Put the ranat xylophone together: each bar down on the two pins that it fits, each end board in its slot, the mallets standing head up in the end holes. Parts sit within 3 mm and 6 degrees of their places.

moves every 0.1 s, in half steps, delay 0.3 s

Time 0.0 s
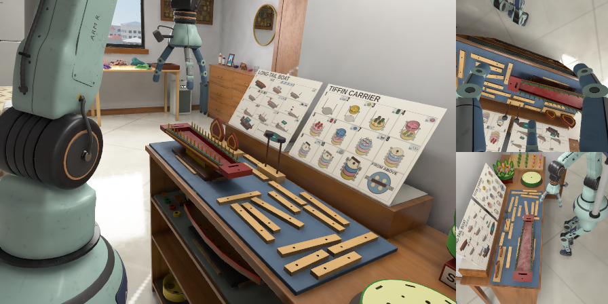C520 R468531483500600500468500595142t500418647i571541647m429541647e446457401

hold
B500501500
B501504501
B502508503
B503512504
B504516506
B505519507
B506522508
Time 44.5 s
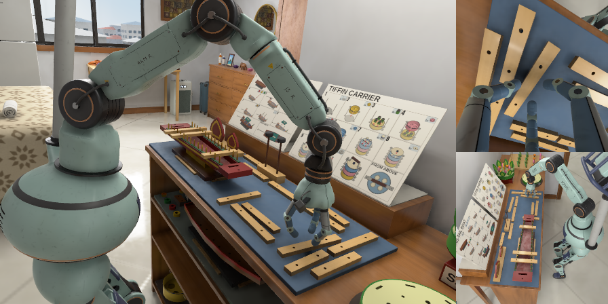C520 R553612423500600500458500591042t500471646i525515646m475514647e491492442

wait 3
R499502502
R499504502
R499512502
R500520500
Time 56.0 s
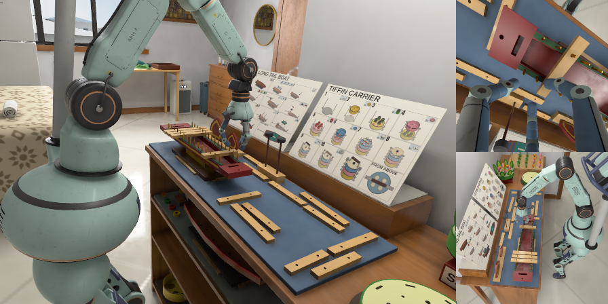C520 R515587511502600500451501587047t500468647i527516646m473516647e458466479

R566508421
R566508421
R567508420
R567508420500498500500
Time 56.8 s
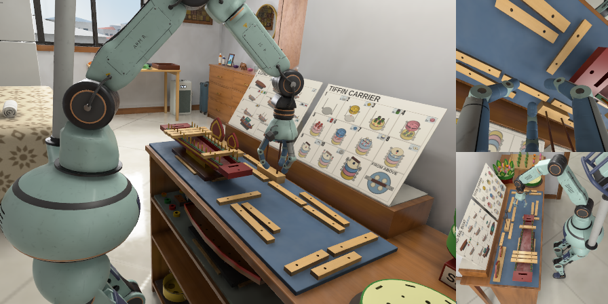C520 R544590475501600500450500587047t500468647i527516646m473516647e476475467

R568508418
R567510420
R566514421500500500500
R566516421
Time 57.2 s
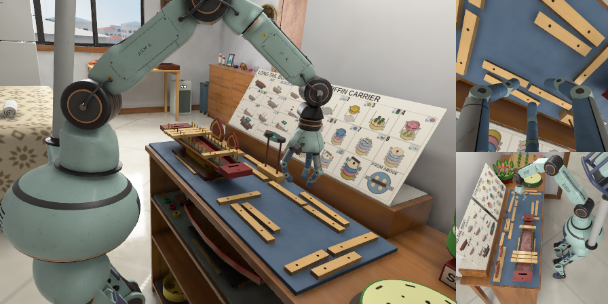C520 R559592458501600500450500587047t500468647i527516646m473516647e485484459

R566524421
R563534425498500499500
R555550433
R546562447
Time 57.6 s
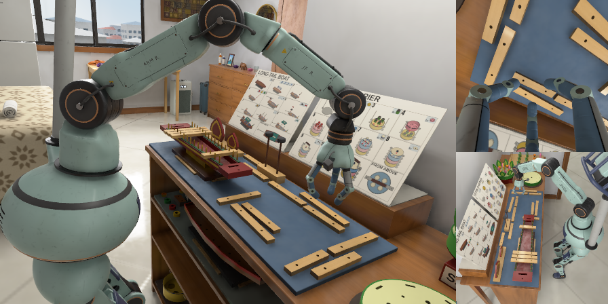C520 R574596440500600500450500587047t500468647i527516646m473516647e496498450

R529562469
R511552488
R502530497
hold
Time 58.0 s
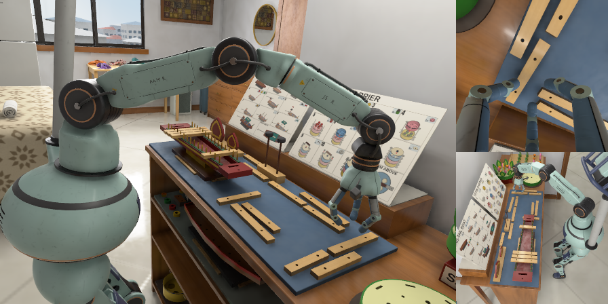C520 R584608429500600500450500586047t500468647i527516646m473516647e503517443

R500500500500500500500
hold
hold
R502510501
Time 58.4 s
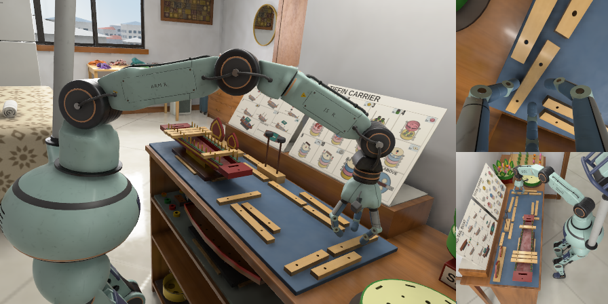C520 R584612428500600500450500586047t500468647i527516646m473516647e504519443

R502520501
R502524501
R500520500
hold
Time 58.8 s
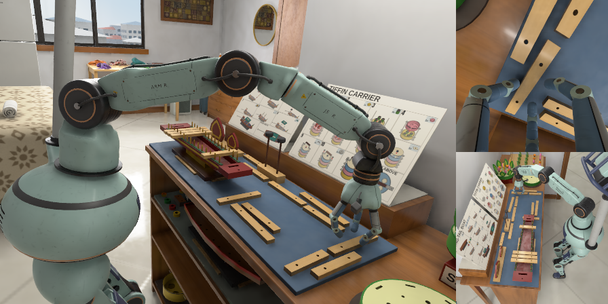C520 R584614428500600500450500586047t500468647i527516646m473516647e505521443

R500502500
hold
hold
Rt500509500i493496500m507495500
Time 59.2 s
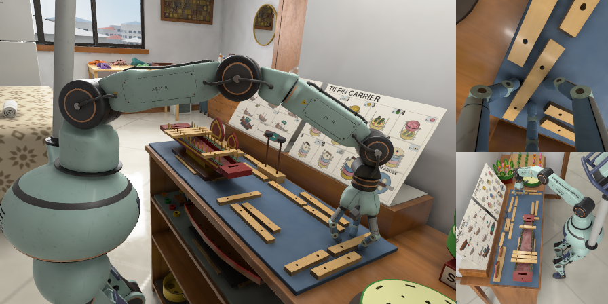C520 R584617428500600500450500587047t500468647i527516646m473516647e505522443

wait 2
Rt500504500
Rt500506499i496497500m503498499
Rt500507498i495495500m504498499
Rt500509497i494494500m505497499
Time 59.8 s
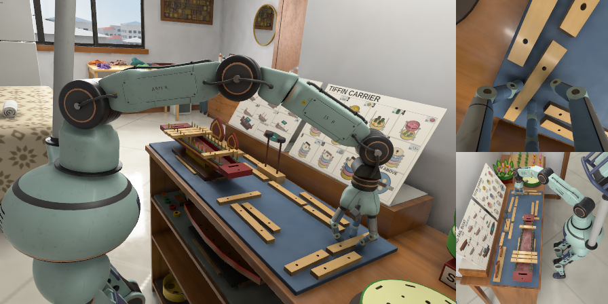C520 R584617428500600500450500587033t500475647i521513646m479512647e505522443

Rt500509497i494493499m505496499
Rt500510496i495492498m504495499
Ri497491497m502494499
hold
hold
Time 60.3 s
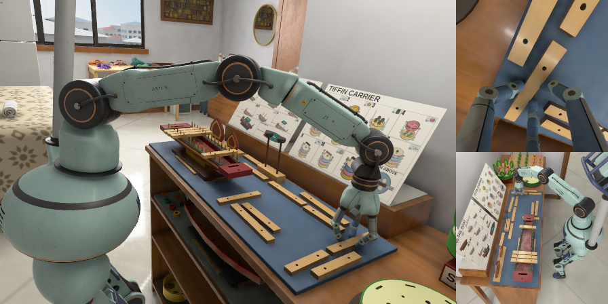C520 R584617428500600500450500587029t500477647i518512648m482512647e505522443

R498472503
R490442510
R475426529
R460426548
R448436562
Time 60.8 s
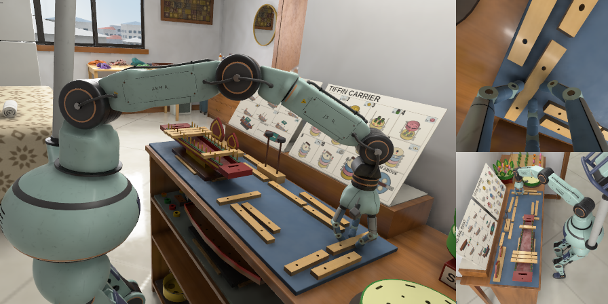C520 R584614428500600500450500587029t500476647i518511648m482512647e505520443

R442452567
R437464575
R433474578
R432480579
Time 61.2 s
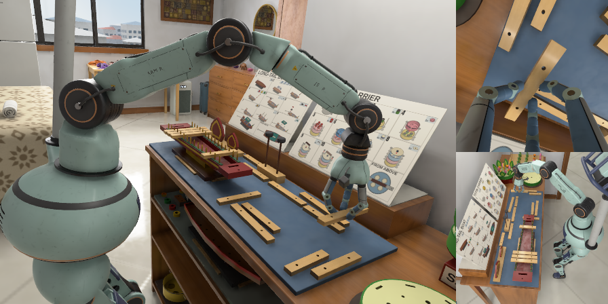C520 R575598439501600500450501587029t500476647i518511648m482512647e495497451

R434484579
R433486580
R433488580
R434488579
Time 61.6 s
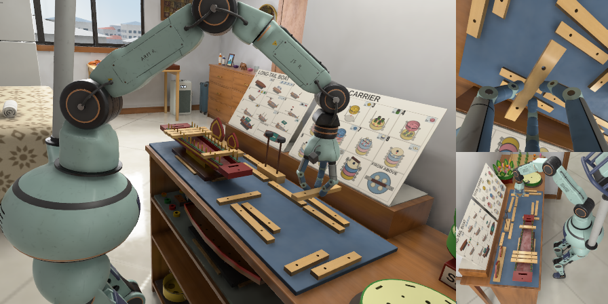C520 R560593456501600500450501587029t500476647i518511648m482512647e485483460

R434486579
R434486579
R432486579
R433488578
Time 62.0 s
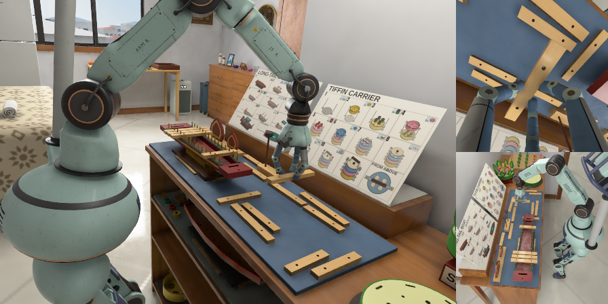C520 R545590474501600500450501587029t500476647i518511648m482512647e475474467

R433488578
R434488579
R434486579
R434486579
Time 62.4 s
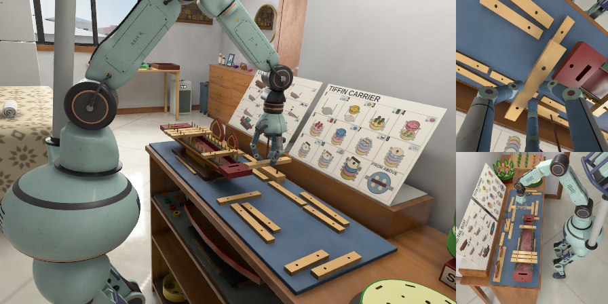C520 R530587491501600499450501587029t500476647i518511648m482512647e465468473

R433488578
R432488579
R433486580
R434486579
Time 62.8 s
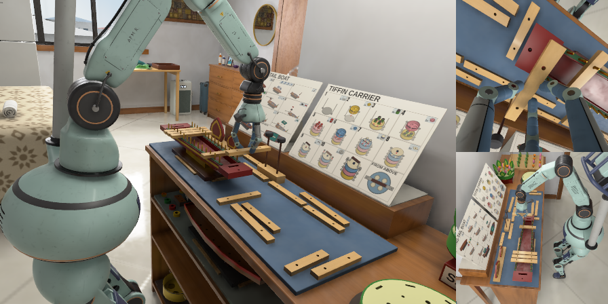C520 R515584508501600499450501587029t500476647i518511648m482512647e456464478

R434488579
R433488580
R433490580
R433492580
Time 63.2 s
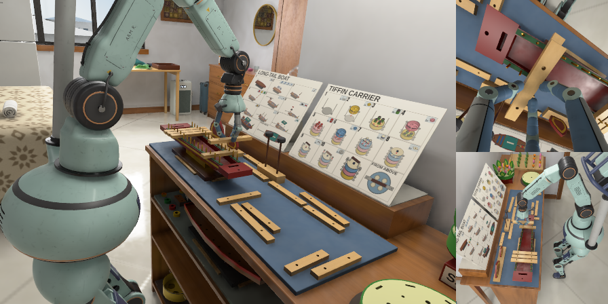C520 R500581525501600499450501587029t500476647i518511648m482512647e449463483

R434494579
R436502577
R440512571
R457524548
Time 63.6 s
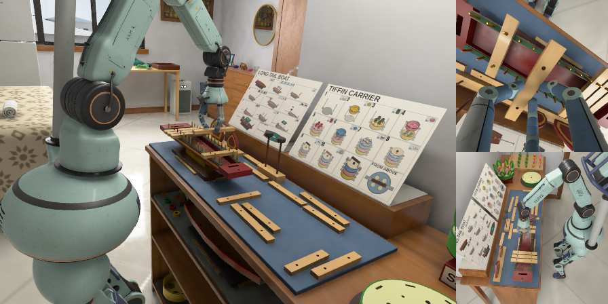C520 R485579543501600499450501587029t500476647i518511648m482512647e445463489

R476530528
R491522513
R499510502
R501506498
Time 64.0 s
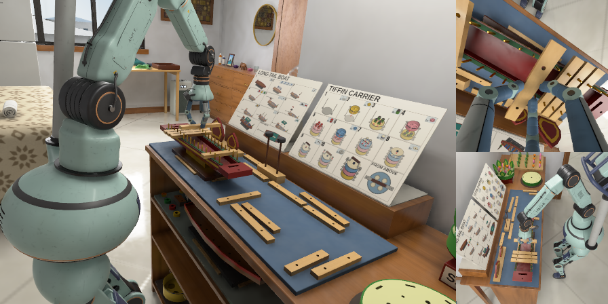C520 R474583556500600499450501587029t500476647i518511648m482512647e443466497

hold
R500504500
hold
R500500500
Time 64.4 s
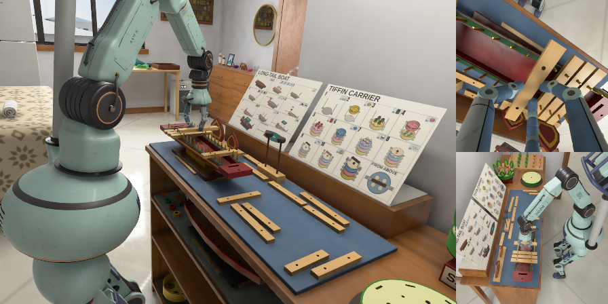C520 R473585557500600500450500587029t500476647i518511648m482512647e444467497

hold
hold
R500504500501502498500
R498510499502502497500
R498514499
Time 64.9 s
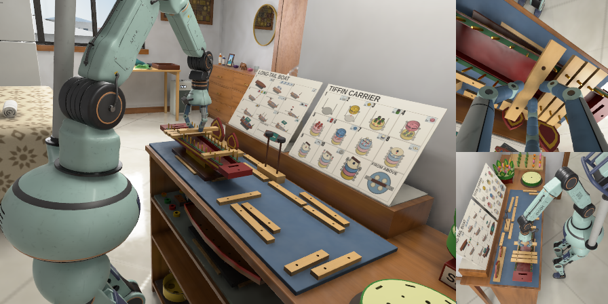C520 R473586557500600500450500587029t500476647i518511648m482512647e444467498

R500514500
R500516500
R500518500
R500522500
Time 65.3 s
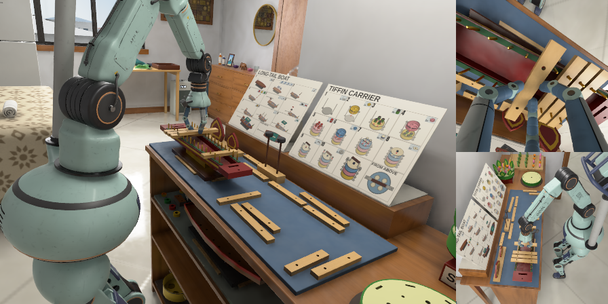C520 R473588557501600501451500587029t500476647i518511648m482512647e444468498

R500522500
R500514500
hold
R500500500
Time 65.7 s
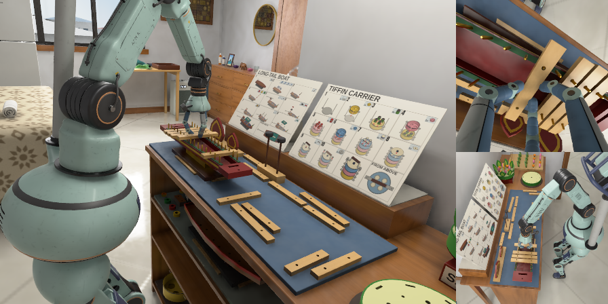C520 R473593557501600501451500587029t500476647i518511648m482512647e445469501

hold
Rt500501500i501500500m498500500
Rt500501500m499500500
Rt500499500i501500500m499500500
Rt500498500i502501500m498501500
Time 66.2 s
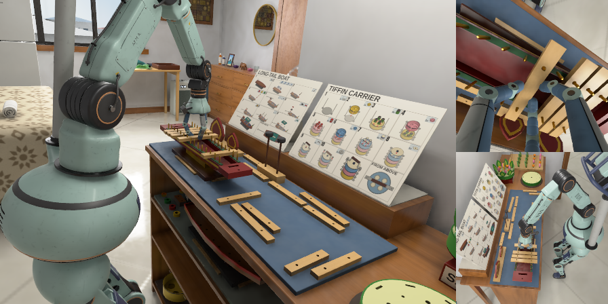C520 R473594557501600501451500587029t500476647i519512648m482512647e446470501

Rt500495499i504502500m496502500
Rt500494499i507503499m493503500
Rt500497499i505502499m495502500
Rt500500499
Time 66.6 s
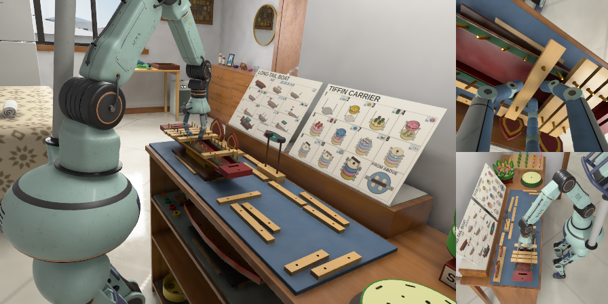C520 R473593557501600501451500587034t500473648i521513648m480513647e446470501

Rt500502500i501500500m499499500
R499500502
hold
R499498502
R500494500500502500500
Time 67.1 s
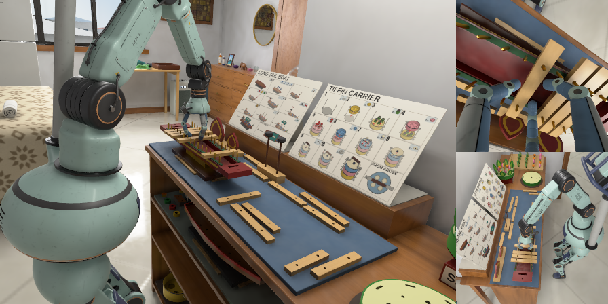C520 R473593557502600501451500587043t500471647i525515647m475515647e446470501

R510482492500508500500
R525470481500514500500
R549468460500526500500
R571474445500538500500
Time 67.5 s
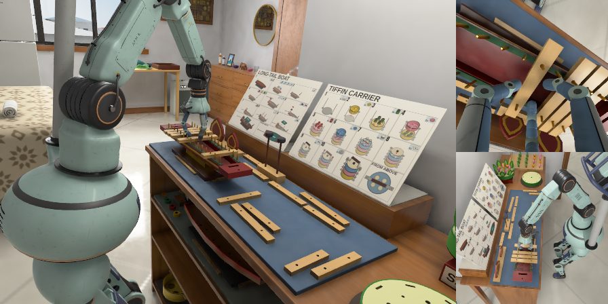C520 R473592557502600501452500588042t500471647i525515647m475514647e445469500

R580484436500544500500
R585488432500546500500
R585492432500546500500
R585492432500546500500
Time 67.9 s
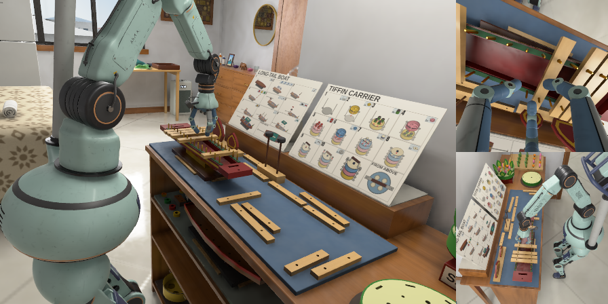C520 R485586548501600501473500596042t500471647i525515647m475514647e449466492

R583492435500544500500
R584492434500546500500
R584492434497546501500
R585490432497546501500
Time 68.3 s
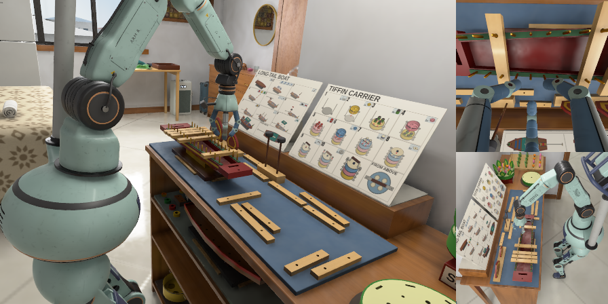C520 R504584533501600501508499600042t500471647i525515647m475514647e455467486

R585490435500546500500
R585492432500548500500
R584492434498546499500
R583496435498544499500
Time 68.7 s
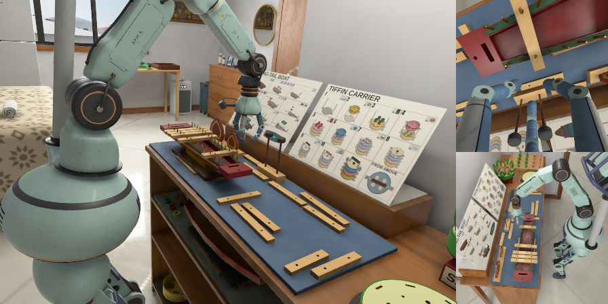C520 R522582518500600500542500591042t500471647i525515647m475514647e463469482

R581510434498544499500
R576530438498542499500
R561558452498534499500
R545584465499524497500
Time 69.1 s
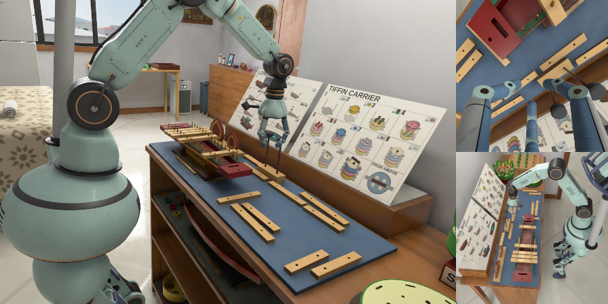C520 R541581504500600500570500571042t500471647i525515647m475514647e473475477

R529600479501516498500
R515600488501510498500
R505582496
R501562498
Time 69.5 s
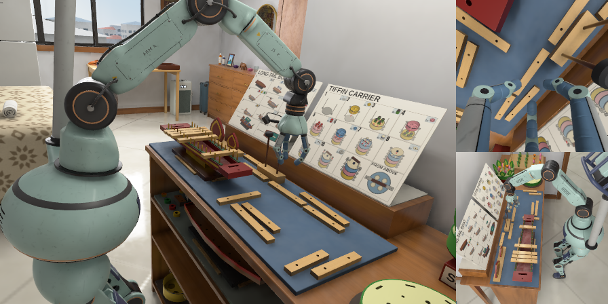C520 R553595494500600500585500553042t500471647i525515647m475514647e485487476

R500532500
R499510502
hold
hold
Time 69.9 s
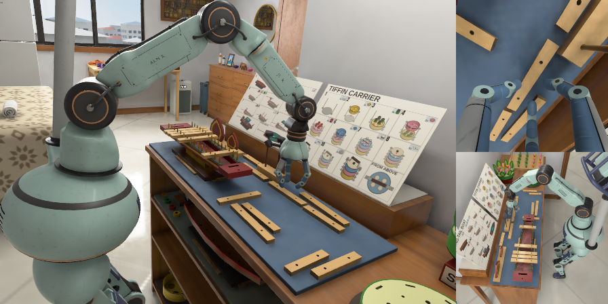C520 R555612493500600500587500550042t500471647i525515647m475514647e490494477

hold
R500512500
R500522500
R500524500
